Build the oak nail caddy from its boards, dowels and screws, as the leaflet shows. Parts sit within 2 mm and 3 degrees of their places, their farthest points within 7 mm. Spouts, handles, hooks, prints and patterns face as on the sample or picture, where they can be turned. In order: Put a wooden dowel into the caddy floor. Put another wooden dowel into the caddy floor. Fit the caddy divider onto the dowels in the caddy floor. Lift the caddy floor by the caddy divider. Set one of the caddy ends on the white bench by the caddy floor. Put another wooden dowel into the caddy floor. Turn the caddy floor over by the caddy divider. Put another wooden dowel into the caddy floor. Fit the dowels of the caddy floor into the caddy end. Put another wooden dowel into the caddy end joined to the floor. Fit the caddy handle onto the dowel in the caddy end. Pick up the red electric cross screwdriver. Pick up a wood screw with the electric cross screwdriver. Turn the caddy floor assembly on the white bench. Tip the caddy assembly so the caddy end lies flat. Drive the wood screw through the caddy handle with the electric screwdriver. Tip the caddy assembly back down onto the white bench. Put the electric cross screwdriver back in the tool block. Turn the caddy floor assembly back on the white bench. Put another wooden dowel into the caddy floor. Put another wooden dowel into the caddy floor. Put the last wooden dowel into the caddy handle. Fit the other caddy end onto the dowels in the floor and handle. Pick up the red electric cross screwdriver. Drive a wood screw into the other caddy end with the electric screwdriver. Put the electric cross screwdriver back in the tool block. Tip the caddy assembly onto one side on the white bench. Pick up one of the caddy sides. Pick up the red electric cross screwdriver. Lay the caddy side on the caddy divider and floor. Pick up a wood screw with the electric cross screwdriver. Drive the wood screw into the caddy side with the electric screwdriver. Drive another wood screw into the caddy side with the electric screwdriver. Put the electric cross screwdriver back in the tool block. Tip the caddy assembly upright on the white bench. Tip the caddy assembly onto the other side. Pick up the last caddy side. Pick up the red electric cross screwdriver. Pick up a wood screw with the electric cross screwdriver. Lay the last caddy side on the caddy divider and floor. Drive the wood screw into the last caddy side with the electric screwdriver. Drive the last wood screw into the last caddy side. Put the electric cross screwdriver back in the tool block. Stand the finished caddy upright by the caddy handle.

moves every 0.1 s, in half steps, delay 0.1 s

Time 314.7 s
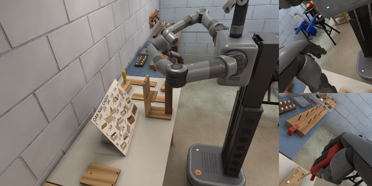C535 R553660604500600506527494596035t517522623i526574624m506574625r485570621e614592626 L548645524498600500413499451096t517513622i529395624m506393625r482393621e533606429

Ri500480495r499494499
Ri500480495r499494498
Ri500480495r499494498
Ri500480495r499494498
Ri500480495r499495499
Ri500480495r499495499
Ri500480495r499495499
Ri500480495r499495499
Ri500480495r499494499
Ri500480495r499494499
Ri500480495r499494498
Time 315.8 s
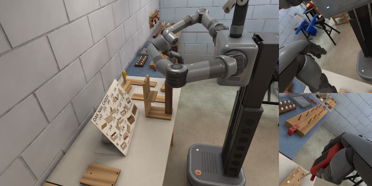C535 R553660604500600506527494596035t517522623i526574624m506574625r485570621e614592626 L548645524498600500413499451096t517513622i529395624m506393625r482393621e533606429

Rt506550474i500480495r499494498
Ri500480495r499494498
Ri500480495r499495499
Ri500480495r499495499
Ri500480495r499495499
